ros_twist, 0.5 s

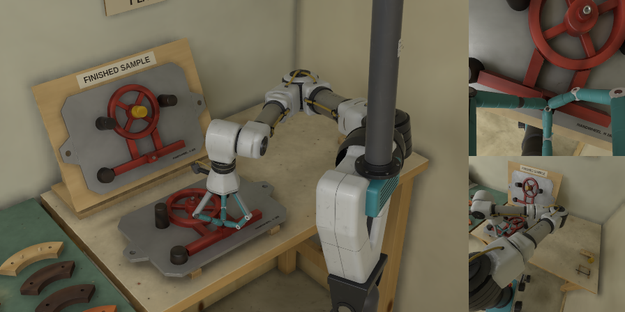R 393 -54 47, 5 -1 -100, -50 -87 -2, 4, tips 0 -7 166, 7 5 166, -8 6 166. Base. Camera -320 1039 1141, 44 -71 -55, -86 -51 -2

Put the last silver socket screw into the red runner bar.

twist: {linear: {x: -0.009, y: -0.003, z: 0.001}, angular: {x: 0.01, y: 0.08, z: 0.29}}
gripper: {position: 0.007}
thumb: {thumb_x: 0.000, thumb_y: -0.014, thumb_z: 0.005}
index: {index_x: 0.029, index_y: 0.011, index_z: 0.015}
middle: {middle_x: -0.031, middle_y: 0.010, middle_z: 0.016}
cmd_vel: {linear: {x: 0.000, y: 0.000}, angular: {z: 0.000}}
